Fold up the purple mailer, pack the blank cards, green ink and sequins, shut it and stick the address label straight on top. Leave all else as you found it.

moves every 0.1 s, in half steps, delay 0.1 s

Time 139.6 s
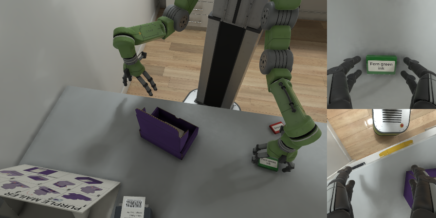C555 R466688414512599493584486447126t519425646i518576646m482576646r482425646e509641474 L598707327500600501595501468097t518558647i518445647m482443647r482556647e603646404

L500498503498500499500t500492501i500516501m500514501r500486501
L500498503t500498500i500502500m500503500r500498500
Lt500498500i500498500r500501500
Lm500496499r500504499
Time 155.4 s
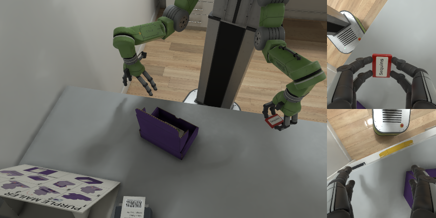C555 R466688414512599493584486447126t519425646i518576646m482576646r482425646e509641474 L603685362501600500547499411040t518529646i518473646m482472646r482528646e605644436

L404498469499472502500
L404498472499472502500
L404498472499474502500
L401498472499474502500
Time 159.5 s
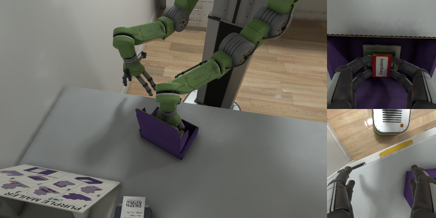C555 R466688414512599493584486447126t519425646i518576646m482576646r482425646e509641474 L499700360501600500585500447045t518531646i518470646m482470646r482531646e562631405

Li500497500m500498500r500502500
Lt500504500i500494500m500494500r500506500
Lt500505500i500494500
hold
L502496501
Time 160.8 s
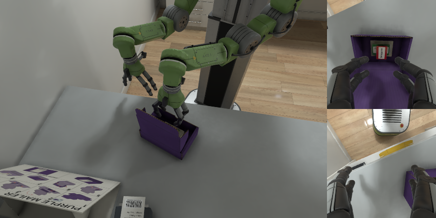C555 R466688414512599493584486447126t519425646i518576646m482576646r482425646e509641474 L500668362493599488585500447059t518538646i518463646m482463646r482537646e568623411

L500398497483500510500
L496398495482500511500
L487414478486500509500
L472438450490500507500
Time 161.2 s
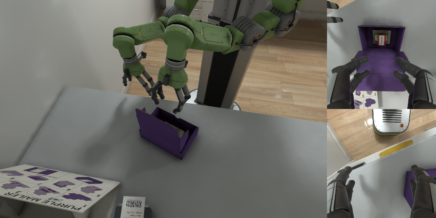C555 R466688414512599493584486447126t519425646i518576646m482576646r482425646e509641474 L499646360484595475585500447059t518538646i518463646m482463646r482537646e568617412

L456464428493500502500
L449486418
R513514492e498498499 L447502419500500500500e445472443
R537540477 L449514428503500500500
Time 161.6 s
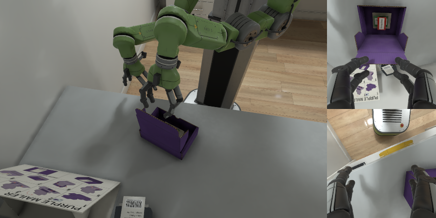C555 R466688413512599493584486447126t519425646i518576646m482576646r482425646e510641474 L489639344484595472585499447059t518538646i518463646m482463646r482537646e556609400

R555556466 L454534454511500495500
R561556460499498502500 L467560491520500490500
R556548457 L482560511520500490500
R543532455 L493530512
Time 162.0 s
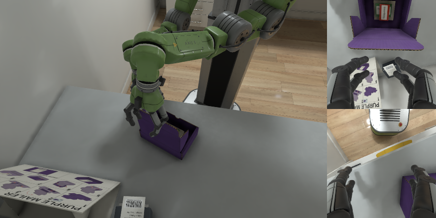C555 R476699407512599494584487447126t519425646i518576646m482576646r482425646e512645474 L480647336489598481585499447059t518538646i518463646m482463646r482537646e548602393

R530518465 L501506506
R516506485
L504500501500500500500
L503500502
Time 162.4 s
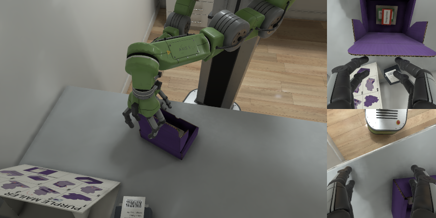C555 R482704400512599493584487448126t519425646i518576646m482576646r482425646e513647471 L479651338491598485585499447059t518538646i518463646m482463646r482537646e547601392

hold
hold
hold
R503498500
hold
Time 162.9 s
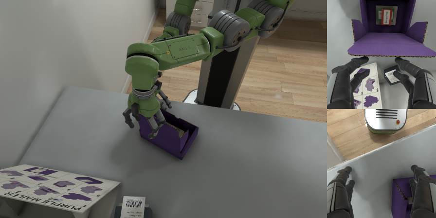C555 R482704400512599493584486448126t519425646i518576646m482576646r482425646e513648471 L479651338492599485585499447059t518538646i518463646m482463646r482537646e546601392

Rm500499500
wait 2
Rm500501500e500488497 L515496521
L528494540
L533496546
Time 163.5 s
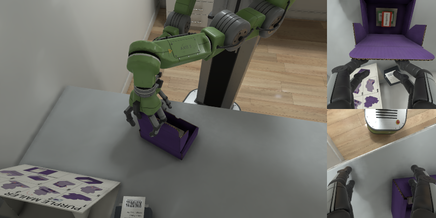C555 R482704399512599493584486448126t519425646i518576646m482576646r482425646e513646471 L482651342491598485585499447059t518538646i518463646m482463646r482537646e550603395

R503498502 L533502546502500501500
L531502545
L531506545i500500501
L531512545
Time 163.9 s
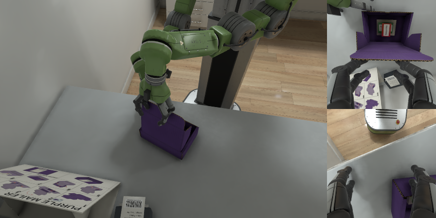C555 R482704399512599493584486448126t519425646i518576646m482576646r482425646e513646471 L487651350490598485585501447059t518538646i518462646m482463646r482537646e555608401

L529516546t500500501
L530518544i500501500
L528522543
Rm500499500 L528526540t500499500
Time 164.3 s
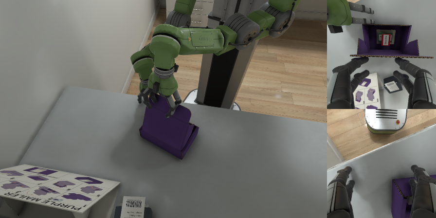C555 R482704399512599493584486448126t519425646i518576646m482576646r482425646e513646471 L494655361490598485585501447059t518538647i518463647m482463646r482537646e563615409

R495498504 L526528539
R468492524 L524532538
R436486543 L524534535
R424486529497502500500 L522536534
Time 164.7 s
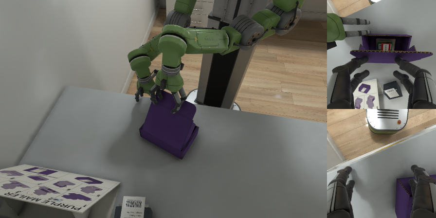C555 R477703403512599493584486448126t519425646i518576646m482575646r482425646e512646472 L499661368490598485585500447059t518537647i518462647m482463646r482537646e569619414

R426488500495502504500 L519538531
R436490463494500505500 L519542529
R445492433492500507500 L518544523
R450490419490502507500 L516546522
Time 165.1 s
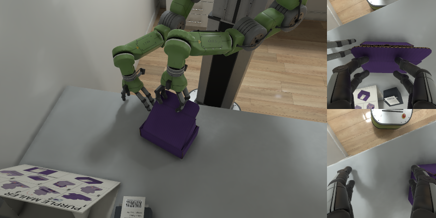C555 R461701399510599489584486448126t519425646i518576646m482575646r482425646e505644468 L502670375490598485585500447058t518537647i518463647m482463646r482537646e574625419

R450490416489502509500 L516548522
R450490419489502509500 L513548519
R452490420489500509500 L511550515
R451490417487500508500 L511550513
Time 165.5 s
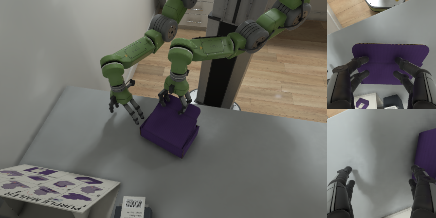C555 R448699379504598481585486449126t519425646i518576646m482575646r482425646e494639452 L505682379491599486585500447058t518537647i518463647m482463646r482537646e580631422

R459490418487502508500 L510546510
R495492422490502507500 L505530506
R538494428
R569496439
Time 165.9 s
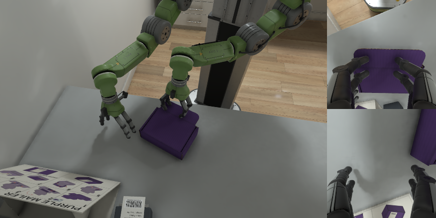C555 R446698361501597475585486449126t519425646i518576646m482575646r482425646e490633441 L506689380491599486585500447057t518537647i518463647m482463646r482537646e581633423

R584498450500500500500
R579500463504500498500 Li500499500
R565498476505500496500
R538500488
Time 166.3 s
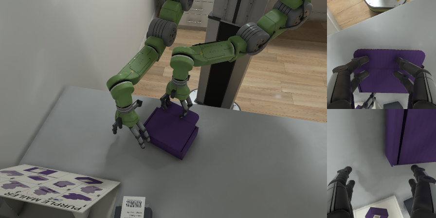C555 R461698353501597477585487448126t519425646i518576646m482575646r482425646e495633437 L506689380491599486585500447058t518537647i518463647m482463646r482537646e581633423

R514500498501498498500
hold
hold
hold
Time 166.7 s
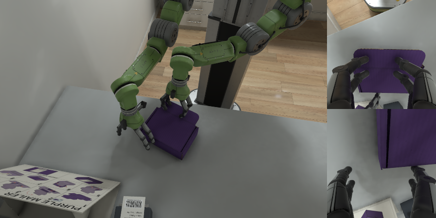C555 R464698352502598478585487449126t519425646i518576646m482575646r482425646e496632436 L506689380491599486585500447058t518537647i518463647m482463646r482537646e581633423

hold
L500500503
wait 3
R502498504501500498500 L509500519508486499500t500503500i500495500m500497501r500503501
R502498507502500497500 L517500535514474498500
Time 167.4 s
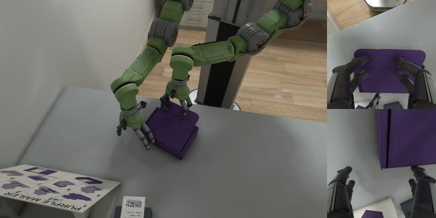C555 R464698352503598478585486449126t519425646i518576646m482575646r482425646e496632436 L506689381491599486586501448058t518537647i518463647m482463646r482537646e581633423

L518502540517470497500t500506499i500493499m500494500r500505500e505496504
L518502540520470497500t500502500i500497500m500498500r500502500e504498501
L518504536522474501500t500506500i500493500m500494500r500506500
L517508527524480505500t500502500i500498500m500497500r500504500
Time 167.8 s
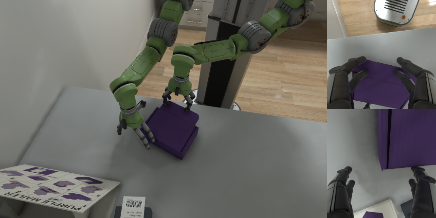C555 R464698353504598479585486449126t519425646i518576646m482575646r482425646e496632435 L510689390494600498595505469069t518542647i518457646m482458647r482541647e583632424

L515514513526490512500t500506500i500495500m500493500r500509500
L511518498524502518500
L506520492517510517500t500504500m500495500r500504500
L501520488508514513500
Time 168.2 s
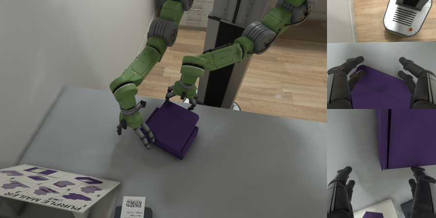C555 R464698353504598479585486449126t519425646i518575646m482575646r482425646e496632435 L512693392484598516595519475080t518548647i518452646m482452647r482550647e587633424

L495516484502514514500r500499500
L493510480501514516500
L491502479497512518500
L488496479493510520500m500501500
